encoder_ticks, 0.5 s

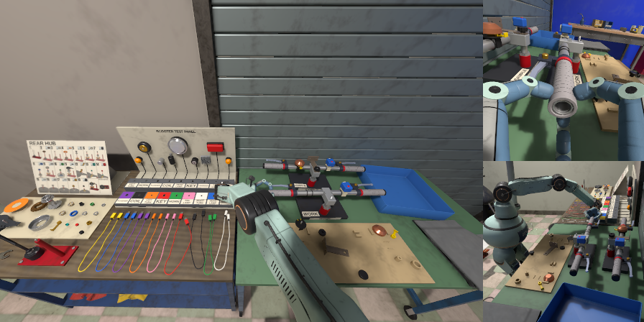R joints -25 75 52 -71 108 -109, 558 37 114, -1 -100 -6, -92 4 -39, 26, tips 0 -22 131, 17 11 130, -18 10 131. Torso joints 279. Base. Camera 57 210 739, 77 -2 -64, -3 -100 0
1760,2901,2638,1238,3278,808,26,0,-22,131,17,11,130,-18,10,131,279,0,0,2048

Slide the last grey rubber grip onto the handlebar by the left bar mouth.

1768,2886,2665,1242,3261,1120,11,0,-9,125,1,-3,117,1,2,117,279,0,0,2048
